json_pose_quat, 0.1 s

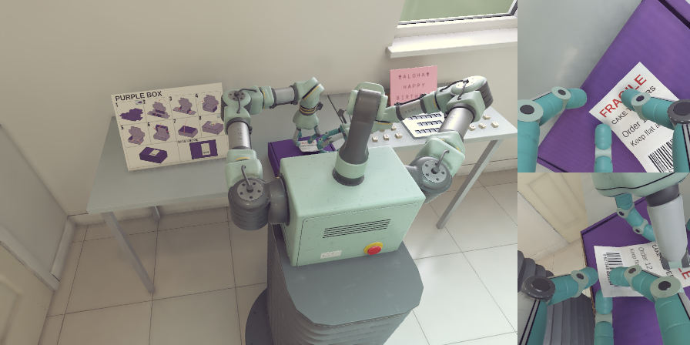R 434 -104 920, -2 90 -43, 55 -34 -76, 15, tips 0 -15 147, 13 8 146, -14 8 147. L 524 -56 892, 11 0 -99, -36 -93 -4, 39, tips 0 28 147, 24 -14 147, -23 -14 146. Base. Camera -428 261 1724, 69 -10 -72, -16 -99 -2
{"right": {"position": [0.434, -0.104, 0.920], "rotation": [0.516, -0.807, -0.249, -0.146], "gripper": 0.015, "thumb": [0.000, -0.015, 0.147], "index": [0.013, 0.008, 0.146], "middle": [-0.014, 0.008, 0.147]}, "left": {"position": [0.524, -0.056, 0.892], "rotation": [0.012, -0.981, 0.185, -0.051], "gripper": 0.039, "thumb": [0.000, 0.028, 0.147], "index": [0.024, -0.014, 0.147], "middle": [-0.023, -0.014, 0.146]}, "base": [0.000, 0.000, 0.000]}

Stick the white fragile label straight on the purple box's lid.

{"right": {"position": [0.435, -0.103, 0.919], "rotation": [0.524, -0.809, -0.215, -0.154], "gripper": 0.016, "thumb": [0.000, -0.015, 0.146]}, "left": {"position": [0.524, -0.054, 0.886], "rotation": [0.016, -0.981, 0.185, -0.050], "gripper": 0.043, "thumb": [0.000, 0.027, 0.147], "index": [0.024, -0.014, 0.146], "middle": [-0.030, -0.016, 0.148]}}
